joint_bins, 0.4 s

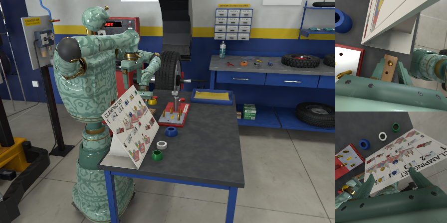R joints 136 51 -111 119 -97 108 -136, 379 -220 340, 0 0 -100, -26 -97 0, 95. L joints 78 32 -99 123 85 -72 25, 332 19 83, 1 -38 -93, -100 -1 -1, 34. Torso joints 369. Base. Camera 817 -1324 723, -21 88 -41, 97 23 -1

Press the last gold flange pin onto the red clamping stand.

128 128 128 128 128 128 128 220 127 128 127 129 125 128 130 79 128 128 128 128
